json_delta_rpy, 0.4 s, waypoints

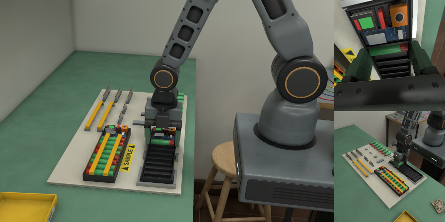R 377 -3 42, -1 0 -100, -100 -4 1, 69. Base. Camera 291 849 559, 8 -89 -45, -99 -11 5

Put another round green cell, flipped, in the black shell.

{"arm": {"position": {"x": -0.2, "y": -1.0, "z": 4.5}, "grip": 0.84}, "base": {"forward": 0.2, "left": 0.0, "turn_left": 0.0}}
